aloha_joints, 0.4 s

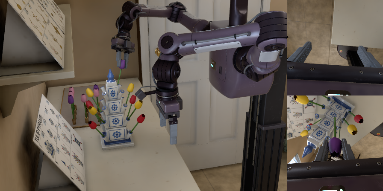R joints 137 72 -123 102 -71 36 7, 494 -290 331, 19 51 -84, -82 -39 -42, 29. L joints -25 130 29 109 -74 33 133, 444 334 298, 0 0 -100, 0 -100 0, 110. Torso joints 769. Base. Camera 703 1285 852, -17 -90 -40, -98 21 -5
[-0.435, 2.275, 0.501, 1.904, -1.295, 0.574, 2.315, 1.00, 2.387, 1.254, -2.146, 1.776, -1.238, 0.633, 0.119, 0.27, 0.769, 0.000, 0.000, 0.000]

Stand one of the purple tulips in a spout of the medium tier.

[-0.439, 2.278, 0.502, 1.901, -1.293, 0.574, 2.315, 1.00, 2.414, 1.424, -2.121, 1.930, -1.238, 0.660, -0.163, 0.24, 0.769, 0.000, 0.000, 0.000]
